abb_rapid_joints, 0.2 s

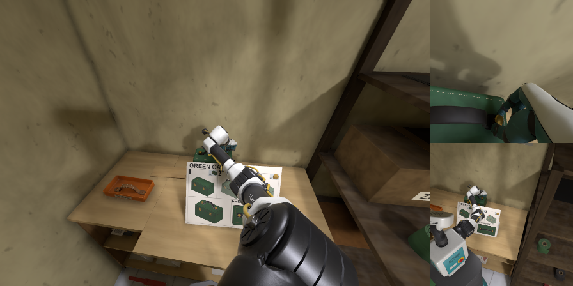R joints 28 43 52 3 -72 69, 413 -708 945, 0 0 -100, 3 -100 0, 4, tips 15 33 125, 15 61 125, 7 44 65, -10 41 58, -22 41 52. Torso joints 451. Base. Head -54 37. Camera 43 -77 1568, 46 -65 -60, -81 -58 0
MoveAbsJ [27.6,43.3,51.6,3.2,-72.1,69.2], vmax, fine, tool0;
g_MoveTo 4.4;
Set_thumb [15.3,33.2,124.6];
Set_index [15.4,61.3,125.2];
Set_middle [6.8,44.0,64.7];
Set_ring [-9.5,40.6,57.8];
Set_little [-21.6,41.1,52.5];
Set_torso [451.3];
Set_base [0.0,0.0,0.0];
Set_head [-54.5,36.7];

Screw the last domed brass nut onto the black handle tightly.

MoveAbsJ [38.5,39.3,37.7,-7.2,-75.4,80.2], vmax, fine, tool0;
g_MoveTo 0.0;
Set_thumb [16.1,48.6,119.8];
Set_index [17.7,47.0,121.0];
Set_middle [6.8,44.0,62.8];
Set_ring [-9.5,41.0,56.2];
Set_little [-21.4,41.5,51.7];
Set_base [-0.1,0.0,0.0];
